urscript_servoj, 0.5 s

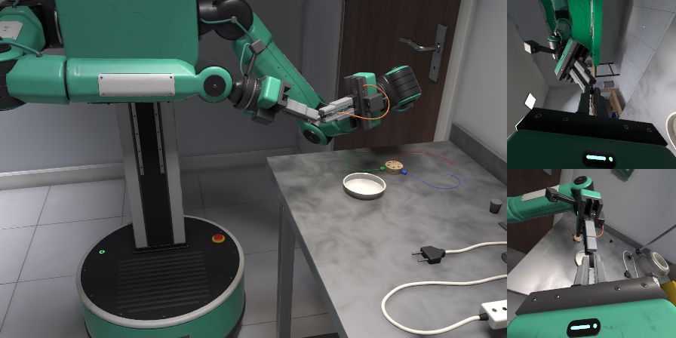R joints 90 -2 -93 88 -93 21 -36, 496 348 992, 2 91 -41, 78 24 58, 10. L joints 5 38 29 109 118 -86 25, 488 387 988, 36 -93 -10, 18 17 -97, 7. Torso joints 544. Camera 1351 75 1369, -86 16 -49, 19 98 0
servoj([1.5683, -0.0409, -1.6305, 1.5307, -1.6318, 0.3623, -0.6245]) # right
rq_move(232) # right
servoj([0.0907, 0.6603, 0.5065, 1.9015, 2.0597, -1.5009, 0.4360]) # left
rq_move(238) # left
set_torso([0.544])

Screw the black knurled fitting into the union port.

servoj([1.5710, -0.0413, -1.6314, 1.5303, -1.6323, 0.3657, -0.6221]) # right
rq_move(254) # right
servoj([0.2011, 0.5143, 0.5853, 1.9001, 1.9417, -1.6754, -0.6445]) # left
rq_move(245) # left
